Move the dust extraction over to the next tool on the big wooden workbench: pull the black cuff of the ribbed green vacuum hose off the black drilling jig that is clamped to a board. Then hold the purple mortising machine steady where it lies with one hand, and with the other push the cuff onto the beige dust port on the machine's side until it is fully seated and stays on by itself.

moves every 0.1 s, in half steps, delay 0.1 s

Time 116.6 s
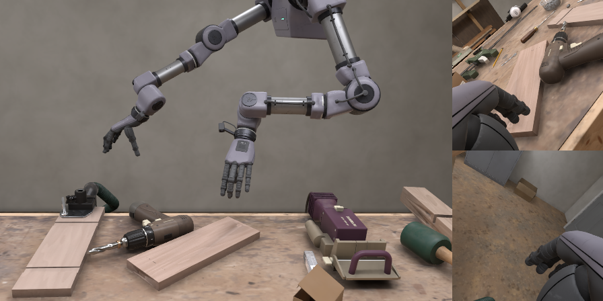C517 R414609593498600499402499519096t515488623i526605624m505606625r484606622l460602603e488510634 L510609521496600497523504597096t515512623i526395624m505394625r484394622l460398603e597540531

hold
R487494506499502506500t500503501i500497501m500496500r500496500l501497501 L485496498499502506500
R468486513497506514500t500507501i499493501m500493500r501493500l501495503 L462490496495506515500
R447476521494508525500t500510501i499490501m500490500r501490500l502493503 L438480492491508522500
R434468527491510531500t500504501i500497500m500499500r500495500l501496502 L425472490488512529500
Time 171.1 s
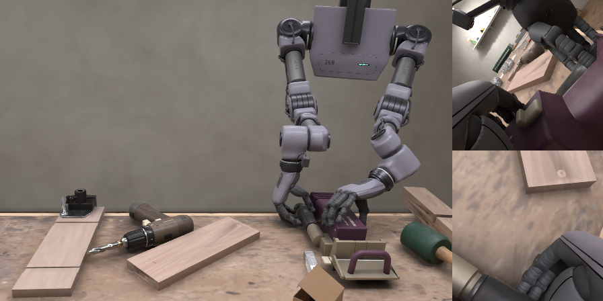C517 R559623504562578492422562494035t502510623i522561626m505561626r488561620l470558609e570561589 L581615480477592467596527510073t508496624i525407626m505408626r485404622l463409608e638557569

R504492510498502501500t500500499i500500499m500501499l500502500
R508492516t500499499i500501500m500502500r500502501l499502500
R513496520499504498500t502498500i501506500m500505500r499506500l499507500
R517502515t507501501i501512500m500510499r499510500l497513501
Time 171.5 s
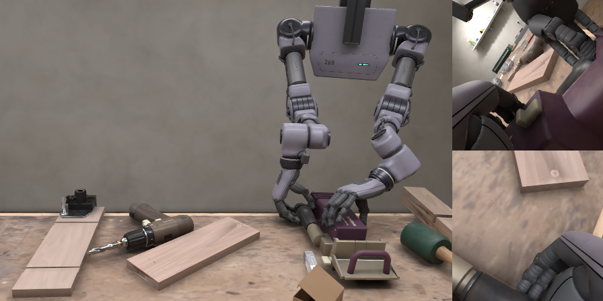C517 R560622506561578490421561494040t502509622i522564625m505565626r488564621l469560609e571564592 L581615480477591466596527510073t508496624i525407626m505408626r485404622l463409608e639557570

R516506511t510502502i501515499m500514498r499512500l497515501
R514504503500502500500t511502503i501512500m500511500r499510500l498511500 L506500491
Rt510501502i500504500m500504500r500504500
Rt509499502i500499501m500502501
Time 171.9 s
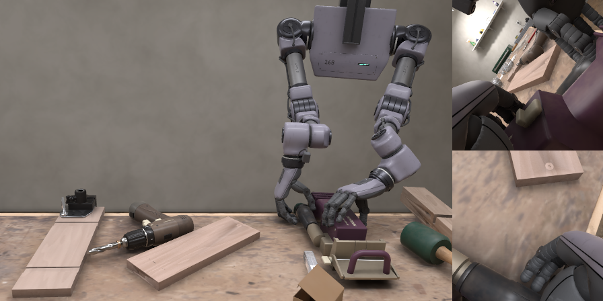C517 R561622508561578488421561495046t512516624i523579625m505576624r486577621l466576610e573566595 L581615480477591466596527509073t508495623i525407626m505408626r485404622l463409608e639557569

Rt506498501i500497500m500501501
Rt501502500i500499500m500500501r500499500l500498500
Rt497505500i500496500m500496501r500496500l501495500
Ri500495500m500496500r500496500l501495500 Lt511434476i498531499r501509501
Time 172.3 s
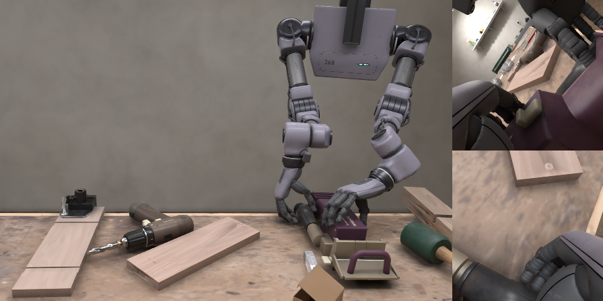C517 R561622508561578488421561495044t519518625i523577625m505576625r487577621l466576609e574566595 L581615480477591466596527509073t508495623i525407626m505408626r485404622l463409608e639557569

Rt497499500m500495500r500496500l501495500
Rt498498500i500495500m500495500r500496500l501495500
Ri500495500m500495500r500496500l501495500
R504502500m500500499r500496500l501495500
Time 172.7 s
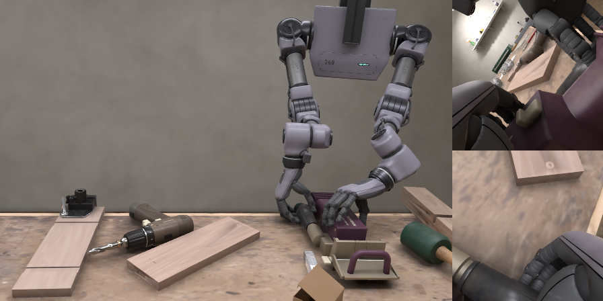C517 R562622508561578488421561495037t516519625i523571625m505571626r487571621l467569609e574566594 L581615480477591466596527510073t508496624i525408625m505408626r485404622l463409608e638557570

Rt499512498i500496499m500497499r501494500l501497500
Rt502536489i499483495m500490497r500496499
Rt505554474i498473489m500484494r501493498
Rt507558467i497469487m500482493r501491498l501497500
Ri497468487m500481493r501492498
Rt507558466i497468486
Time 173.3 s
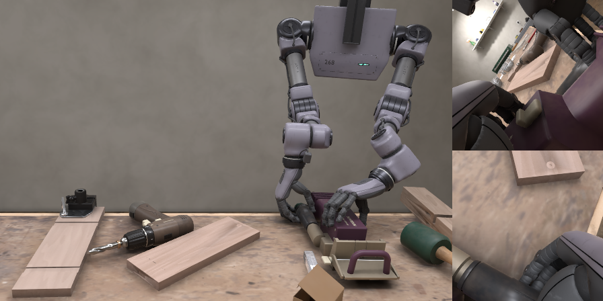C517 R562622508561578489421561495032t516522624i522569625m505569625r487570622l468567609e574566594 L581615480477591466596527510073t508496623i525408625m505408626r485404622l463409608e638557570

Rt507558465i497466485m500479492l500496499
Rt508559465i497465485m500478492l500496499 Lt510434475i498530499r501508500
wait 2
R500506496498500501500t508560464i497465485m500477491l500497500 L503502498498502501500
R496508490496498500500 L499506506498506501500
R493510488494498501500 L497508511499506503500
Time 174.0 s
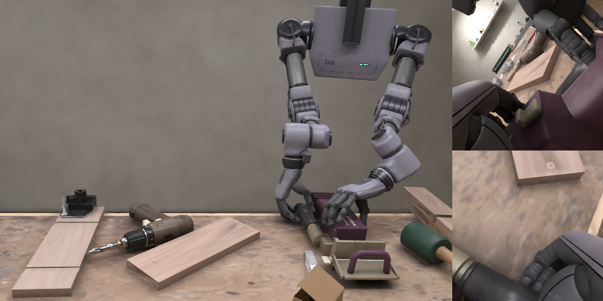C517 R561622508561578488421561494032t515520624i522567625m505567626r487568621l468566609e574566595 L581615480477591467596527509073t507495623i525408625m505408626r485404622l463409608e639557570

R493508485494498501500i497466485r501493498l500497500 L497512514501506502500
R502502485496500500500 L495512515501508502500
R514496482500504500500r500494499l500497500 L495512518t512435476i498531499r501510501
R524492482500506500500l500497500
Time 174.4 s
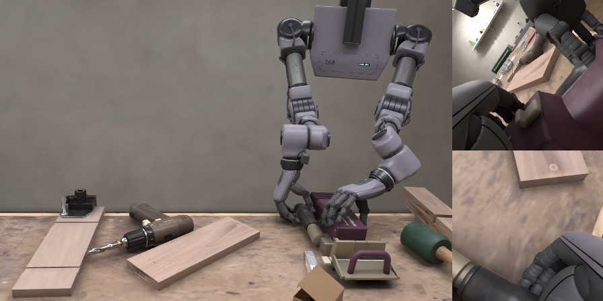C517 R561623507562578488422562494032t512517624i522564625m505564625r488565621l469563609e572566594 L581616480477592468596528510072t506495623i525408625m505408626r485404622l463409608e639556569

R532488480500506500500t512566463i497468484m500480491 Lt514434476m500516498r501509501
hold
hold
R514498482492498498500
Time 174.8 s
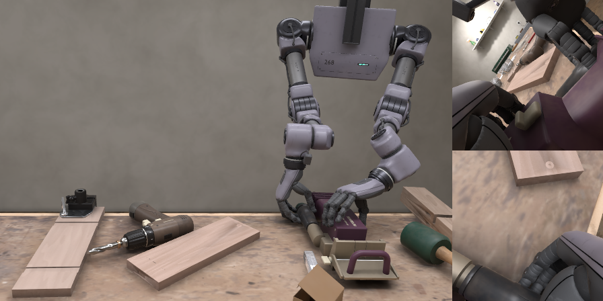C517 R562622507561579488421561499032t511519624i522565626m505566626r487567622l468564610e574565593 L581615480477592467596528510072t506497623i524410626m505409626r485405622l463409608e639557570

R505502482489494497500
R495506484490494499500
R490508488491494501500t512565464m500479491r501492498l500495499
R491506489
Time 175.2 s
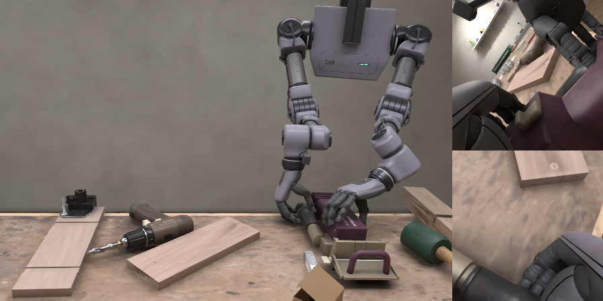C517 R561623506562578488421562494032t511516624i522563625m505563625r488564621l469561609e573565593 L581615480477592468596528510072t506496623i524410625m505409626r485405622l463409608e638557569

R494504490
R504498488497502502500r500494498l500499500
R515494486498504501500
R523490483500506500500
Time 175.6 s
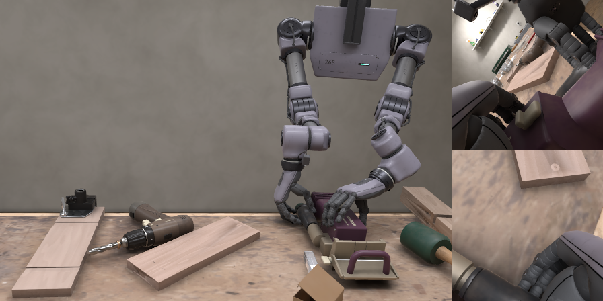C517 R561623506562578488421562495032t509514623i522561625m505562625r488562621l469559609e572566593 L581615480477592467596527510072t506496623i524409625m505409625r485405622l463409608e638557569

R530486481499506498500
R530486481
R525490480
R513494480492498498500
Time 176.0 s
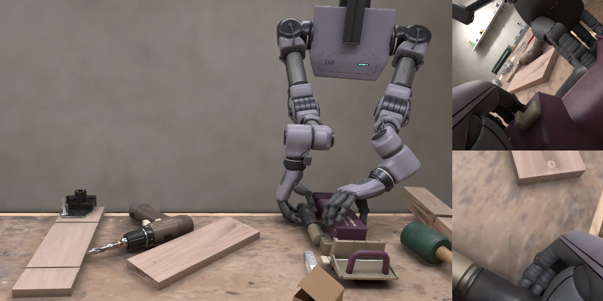C517 R562623506561578488421561499032t508517623i522564625m505564626r488565622l469562609e573564592 L581616480477592467596528509072t505496623i524410625m505409625r485405622l463409608e639557569

R503500482490494499500
R493504485488492500500
R487506487489494502500
R487504487492496503500
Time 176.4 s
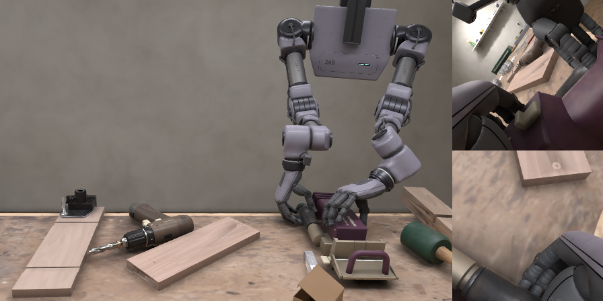C517 R562623506562577488422562494032t508515623i522562625m505562625r488562621l469559609e573565593 L581616480477592468596528509072t505496623i524410625m505408625r485404622l463409608e639557569

R493502488t515569464l500498500
R501496487496502500500
R509492485498504501500
R511492484r500495498l500498500
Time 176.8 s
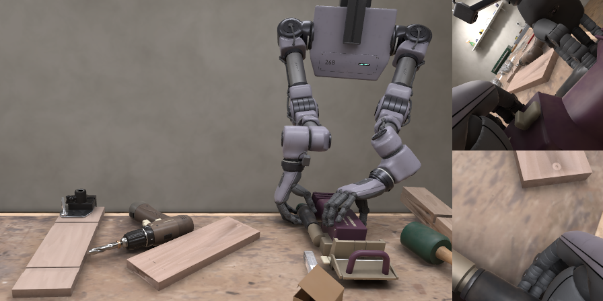C517 R561623506562577488422562495032t507513623i522560624m505561625r488561621l470557609e572565593 L581616480477592467596528509072t505496623i524410625m505409625r485405622l463409608e638557569

hold
hold
hold
hold
R508496483493502500500 L497512514
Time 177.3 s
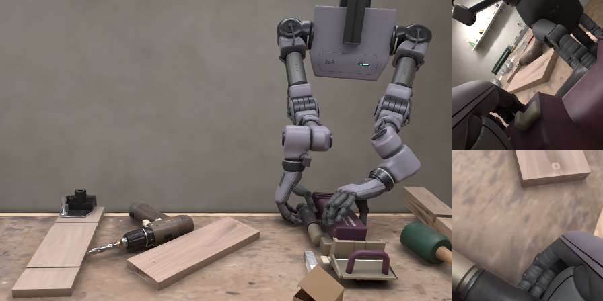C517 R561623506562578489421562496032t507514623i522561624m505561625r488562621l470558609e572564592 L581616480477592467596528509072t505496623i524410625m505409625r485405622l463409608e639557569

R507498481491504501500
R509500480491506501500 L497512511
R513502480491504501500 L497512511498506501500
R511504479
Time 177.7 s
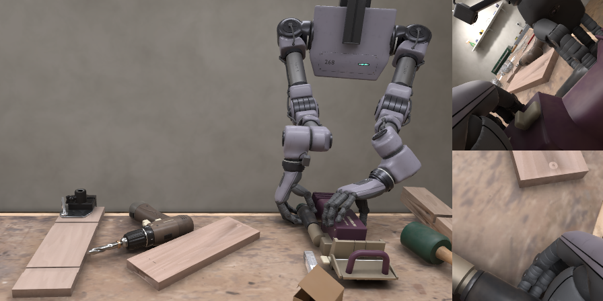C517 R561624506561578486421562497032t506513623i522560624m505561625r488561621l470558609e573565593 L581616480477592468596528509072t505496623i524410625m505409625r485405622l463409608e639556569

R508506479491500501500
R505508478491498501500
R503508479
R506508480
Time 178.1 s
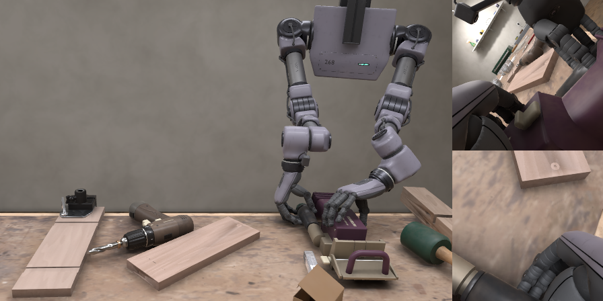C517 R561624505562577486422562495032t506512623i522559624m505559624r488560620l470557609e572565593 L581616480477592467596528509072t505496623i524410625m505409625r485405622l463409608e639556569

R511510479493502500500 L499512513
R515508479493504500500i498472486l500497499
R518508479
R515508479
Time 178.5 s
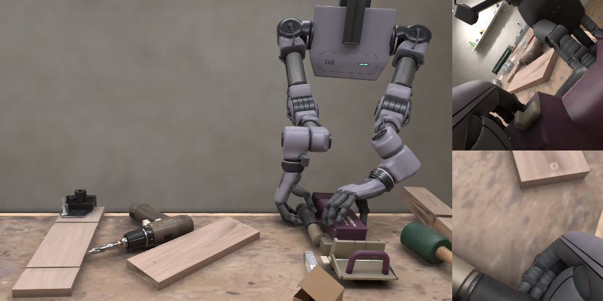C517 R561624505562577485421562497032t504512622i522559624m505559624r488560620l470557609e572565593 L581616480477591467596528509072t505496623i524410625m505409625r485405622l463409608e639557569

R511510476493498500500l500498500
hold
hold
R511508479
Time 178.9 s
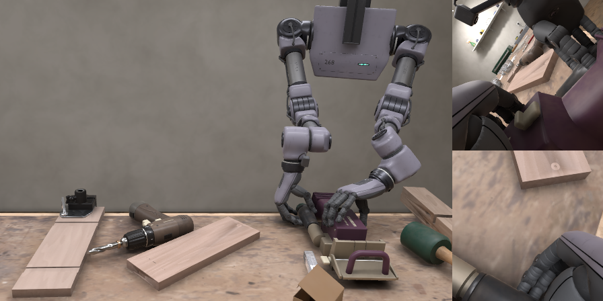C517 R561624505562577485422562496032t503512622i521558624m505559624r488560620l470557609e572564592 L581616480477591467596528509072t505496623i524410625m505408625r485404622l463409608e639557569

hold
hold
R507504489496500500500t517564473i498476488m500488494r500498500l500499500 L497512511498504501500
R503500498500500500500t514549488i499492496m500500498r499506501l498508501
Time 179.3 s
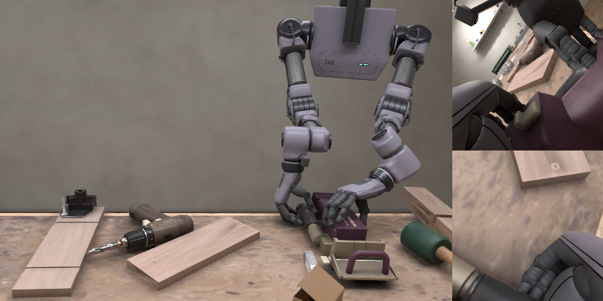C517 R561624505562577485422562496032t504512622i521559624m505559624r488560620l470557609e572564592 L581616480477592467596528509072t505496623i524410625m505408625r485404622l463409608e639557569

R502500499t511516501i501511501m500513501r499509501l497514501 L497510511497504499500
R500500500t511503502i502517501m500515501r499514501l496518500
R497500507499498503500t512501501i502516500m500515500r499513500l497513499 L497510518497502502500
R499498517504496502500t513502500i501510500m500515500r499508500l498508499 L499510524497500502500
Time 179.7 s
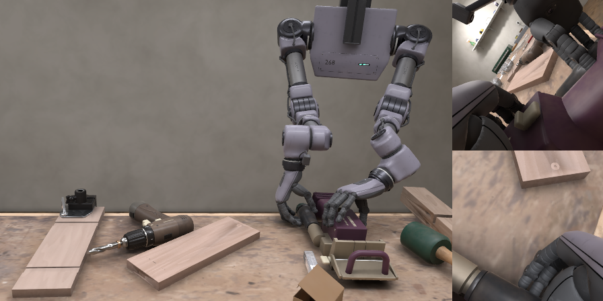C517 R562623505562577486422562496041t509514624i523572626m505568624r487572621l467573610e572565592 L581616480477591466596527509072t505496623i524410625m505408625r485404622l463409608e638557570

R501498528507496503500m500514501r500505500 L498510530
R506498532507496503500t504503499 L498508530498500501500
R508500528507496503500t501502500i500499500m500507501 L498508530
R506504525507496503500t497500500m500504500r500499500 L498508527
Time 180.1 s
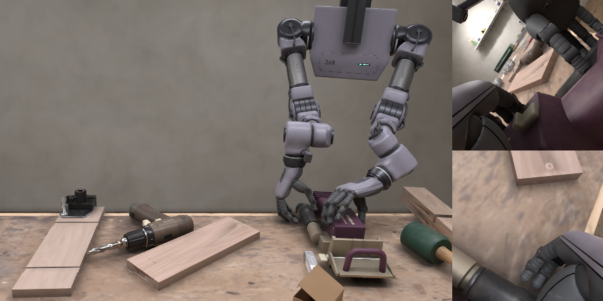C517 R562621509561579491421561496048t519517624i523579625m505582625r486578621l465578609e574566594 L581616483477591465595528511071t503495623i524410626m505408626r485403622l463409608e638562575

R505504516m500502500
R504506510t496499500m500500501
Rm500499501
Rm500498501
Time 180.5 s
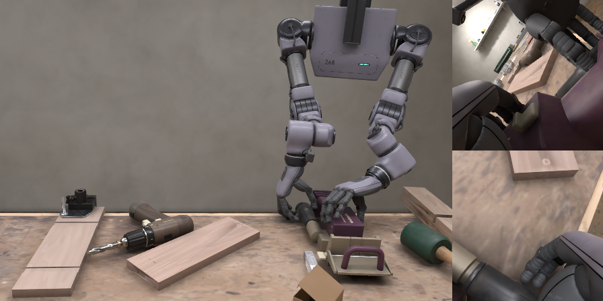C517 R562621511560580493420560496048t516517624i523578625m505582625r487577621l465578609e575567595 L581616484477591465595528510071t503495623i524410625m505408626r485403622l463409608e637563577

Rm500498500 L499506513
Rm500498500 Lt518434476i498528499r500508500
hold
Rm500499500
Rt500499501m500499500
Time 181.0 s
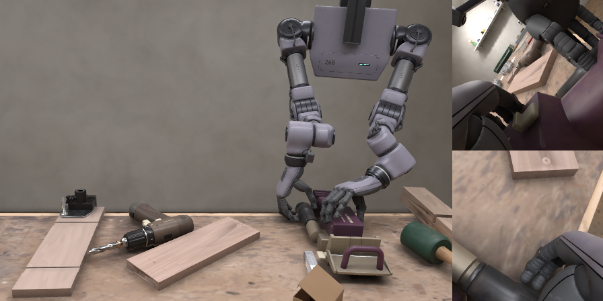C517 R563622511560580494420560497046t515517624i523578625m505579625r487577621l465578609e575567596 L581616485477591465596528510071t503495623i524410626m505408626r485403622l463409608e637563577

Rm500499500 Lt518434476r500510501
R501504506
hold
Rt500498500
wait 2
Rt500497500 Lt519434475r500509500
Rt500499500i500499500m500499500r500499500l500498500
R504504507500502500500t500504500i500496500m500495500r500496500l501495500
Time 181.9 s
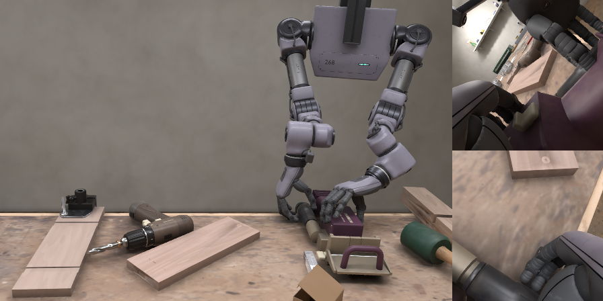C517 R562622512560580494420560497045t515517624i523578625m505578625r487577621l465578609e575567596 L580616485477591465596528510071t504495623i524410625m505408625r485403622l463409608e637563577

R507506512500508500500i500495500r500495500l501494500
R507506512t500504500i500495500m500495500r500495500l501494500
Rt500499500i500495500m500495500r500495500l501495500
Ri500495500m500500499r500501500l501495500
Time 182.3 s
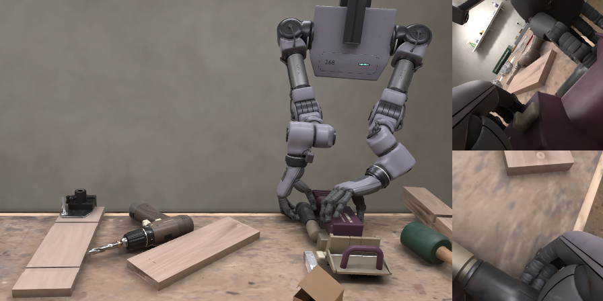C517 R563622513560580491420560499037t515521624i523572625m505573626r487573622l467571609e576568597 L580616485477591465596527509071t505495623i524410625m505408625r485403622l463409608e637563577

Rt501517496i499492498m500496498r500498500l501497500
Rt503540485i499482494m500490496r500495499l500499500
Rt507555470i498471489m500484495r501492498
Rt508555468i497469488m500482494r501491498l500499500
Ri497468488
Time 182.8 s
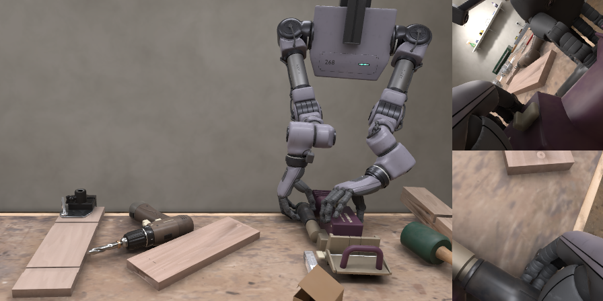C517 R563622513560580491420560499033t515524624i523571625m505572625r487573622l467568609e577568597 L580616485477591465596527509071t505495623i524410625m505408625r485403622l463409608e637563577

Rt508555467i497467487m500480493l501497500
Rt508556466i497466486m500479493l501496500
R501502502i497465486m500478493l501495500
R502500492498500501500 L499508510499500503500
R502498485497500499500 L499508510498502501500
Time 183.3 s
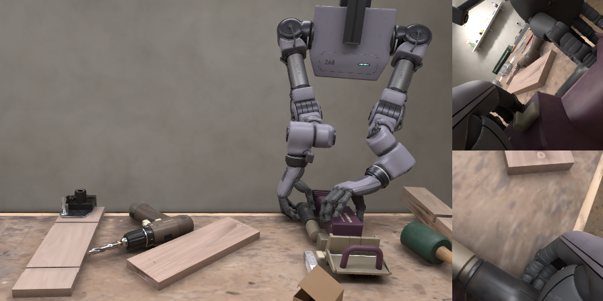C517 R563622513560580492420560499032t514524624i523571625m505572625r487573622l468568609e576568597 L580616485477591465596527509071t505495623i524410625m505408625r485403622l463409608e637563577

R503496479494500499500 L499510513500504500500
R501494476t510558465i497465486m500478492l501495500 L498512515501504502500
R498496475 Lt515434475i498529499
R497498473493498500500 L497514518499504503500
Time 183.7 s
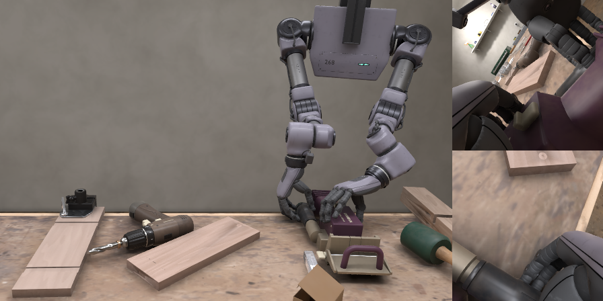C517 R563622512560580492420560499032t512524624i523570625m505571626r487573622l468567610e576567596 L580615485477591465596527508072t506496623i524409625m505408626r485404622l463409608e637562576

R501498476
R507496477493500500500
R511494476494502501500t515561464i497466485m500480492r501492498l501496499
R515490474493504500500l501494499
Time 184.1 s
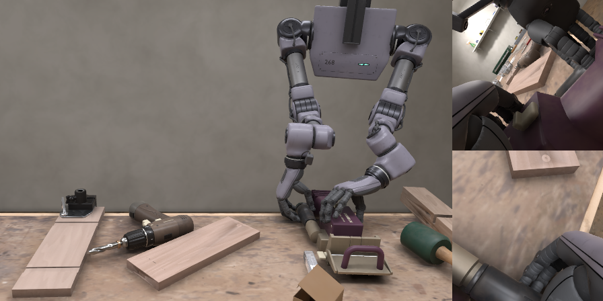C517 R563623511560580492420560499032t508522624i522568625m505569625r487571621l468565610e575566594 L580616485477591465596528509072t504495623i525409626m505408626r485404622l463409608e637563577

R512488474
R507488474493498500500m500479492l500495499
R502492473491496501500
R497494473490496499500
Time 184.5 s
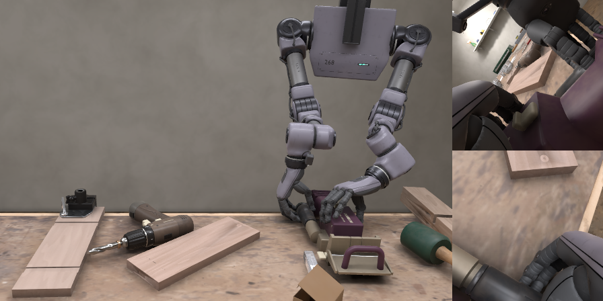C517 R563622510560580492420560500032t507522623i522568626m505570626r487571621l468566610e575565594 L580616485477591465596528510072t504495623i525409625m505408626r485404622l463409608e637563577

R501496476
R507496477493500500500
R512494478494502501500
R515492479493502500500
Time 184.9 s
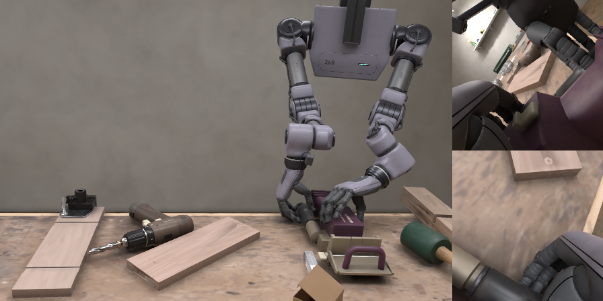C517 R562623509560580492420560499032t505521623i522567625m505568626r487570621l468565609e574565593 L580616484478591465596528510072t504495623i525409625m505408626r485404622l463409608e637563577

R512492478
R508492479493498500500
hold
hold
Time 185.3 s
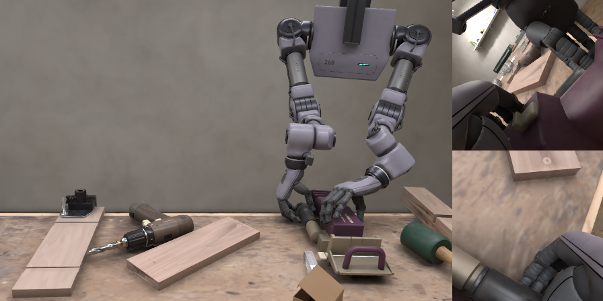C517 R562623509560580492420560500032t505521623i522567625m505569626r487570621l468565609e574565593 L580616485478591465596528510072t504495623i525409625m505408626r485404622l463409608e637563577

R501494476 L498512523
R496494472493498500500 L498514523498510501500
R494494471491496501500 L496514524
R495494473 L497516525
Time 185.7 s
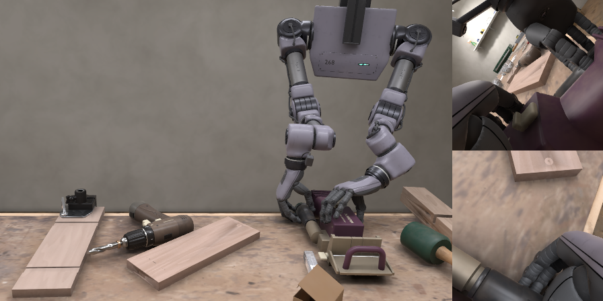C517 R562623508560580492420560499032t503520623i522566625m505568626r487569621l468564609e574564592 L580616485478591465596527510072t504495623i525409625m505408626r485404622l463409608e637563577

R502492473493500500500
R509488473493504500500
R515486472491504501500
R520486471491504501500
